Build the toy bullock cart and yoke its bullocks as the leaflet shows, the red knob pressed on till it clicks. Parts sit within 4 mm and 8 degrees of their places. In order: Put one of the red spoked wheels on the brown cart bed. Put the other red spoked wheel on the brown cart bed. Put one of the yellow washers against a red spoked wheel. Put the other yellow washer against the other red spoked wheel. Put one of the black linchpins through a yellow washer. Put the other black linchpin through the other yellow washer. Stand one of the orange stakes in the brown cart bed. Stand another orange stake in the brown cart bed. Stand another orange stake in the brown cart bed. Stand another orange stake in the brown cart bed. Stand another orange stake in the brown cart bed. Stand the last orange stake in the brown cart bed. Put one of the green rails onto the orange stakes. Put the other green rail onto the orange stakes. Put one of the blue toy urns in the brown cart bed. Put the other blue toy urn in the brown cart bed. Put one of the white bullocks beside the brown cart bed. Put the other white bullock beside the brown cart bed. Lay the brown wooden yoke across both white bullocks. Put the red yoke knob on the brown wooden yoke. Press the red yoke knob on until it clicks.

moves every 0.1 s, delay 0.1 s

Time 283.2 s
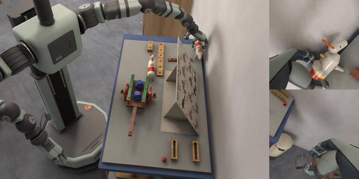C551 R431746359507600495579491440024t513521605i520557605m506558605r492534555e343689384 L604774550502600501400502509050t513493604i520429605m505432606r492466555e522693539

L508509495i500505500m500500499
Lt500495500i500505500m500497500
Lt499500500i500505500
Li500505500
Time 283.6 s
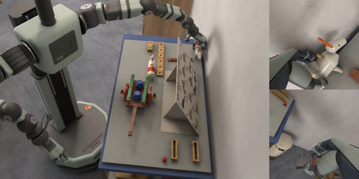C551 R431746359507600495579491440024t513521605i520557605m506558605r492534555e343689384 L605776550500600501400500509039t513490605i520435605m505441605r492466555e522694539

Li500505500
Li500505500m501492500
Lt500499500i500505500
Li500505500
